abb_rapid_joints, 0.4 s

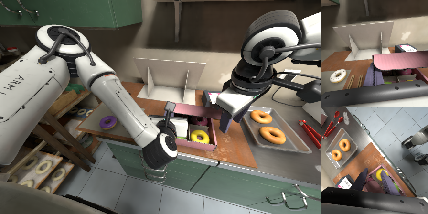R joints 126 27 -109 109 -74 88 30, 434 -140 201, 20 -21 -96, -68 68 -29, 50. L joints 107 13 -122 130 -150 100 134, 497 74 152, 92 8 -38, 10 -99 5, 2. Torso joints 376. Base. Head 16 42. Camera 150 23 482, 72 20 -67, 27 -96 0
T_ROB_R: MoveAbsJ [126.5,27.0,-109.5,109.2,-74.3,88.0,30.5], vmax, fine, tool0;
T_ROB_R: g_MoveTo 50.1;
T_ROB_L: MoveAbsJ [107.2,12.7,-122.2,130.5,-150.3,100.4,134.1], vmax, fine, tool0;
T_ROB_L: g_MoveTo 2.2;
Set_torso [376.2];
Set_base [0.0,0.0,0.0];
Set_head [15.7,42.0];

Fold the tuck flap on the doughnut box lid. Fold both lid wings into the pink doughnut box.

T_ROB_R: MoveAbsJ [120.7,20.3,-101.7,83.7,-60.4,97.9,-14.6], vmax, fine, tool0;
T_ROB_L: MoveAbsJ [107.4,13.2,-121.8,130.4,-149.7,99.7,133.8], vmax, fine, tool0;
T_ROB_L: g_MoveTo 0.3;
Set_torso [375.3];
Set_base [0.2,0.0,0.0];
Set_head [15.6,42.0];
